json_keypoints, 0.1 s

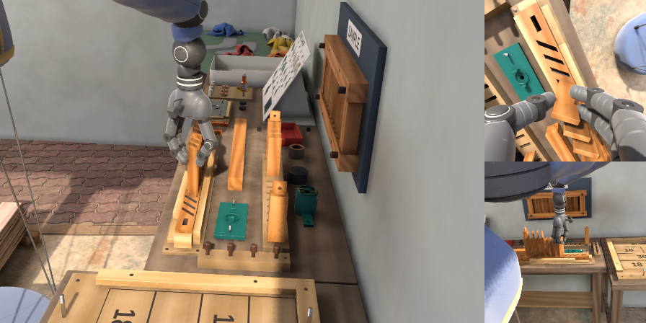R 740 -203 137, 2 3 -100, -88 47 -1, 23, tips 0 -25 176, 15 15 175, -15 27 178. Base. Camera 909 -1468 698, -3 91 -41, 100 5 4
{"arm": {"points": [737.3, -206.2, 256.6, 758.9, -212.9, 136.8, 720.7, -192.7, 136.6], "thumb": [0.0, -25.0, 176.5], "index": [15.2, 14.6, 175.3], "middle": [-15.2, 26.7, 178.0]}, "base": [0.0, 0.0, 0.000]}

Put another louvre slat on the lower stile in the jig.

{"arm": {"points": [737.2, -205.9, 257.9, 760.1, -213.7, 138.1, 718.8, -191.9, 137.9], "thumb": [0.0, -27.6, 176.5], "index": [15.2, 17.1, 175.3], "middle": [-15.2, 28.6, 178.0]}, "base": [0.0, 0.1, 0.000]}
